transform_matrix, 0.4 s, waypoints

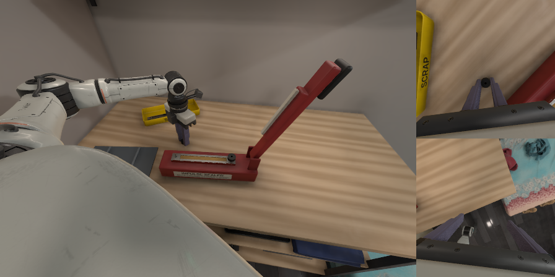R 518 -301 246, 0 0 -100, 0 -100 0, 128. L 428 436 19, 0 0 -100, -12 -99 0, 26. Base. Head 40 46. Camera 132 52 518, 53 45 -72, 64 -77 0
right matrix: 1.000 0.000 0.000 0.518 0.000 -1.000 0.000 -0.301 0.000 0.000 -1.000 0.246; gripper: 0.128
left matrix: 0.993 -0.119 0.000 0.428 -0.119 -0.993 0.004 0.436 0.000 -0.003 -1.000 0.019; gripper: 0.026
base: 0.000 0.000 0.000
head: 0.699 0.800

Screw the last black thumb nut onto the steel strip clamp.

left matrix: 0.993 -0.119 0.000 0.420 -0.119 -0.993 0.003 0.429 -0.001 -0.003 -1.000 0.088; gripper: 0.018
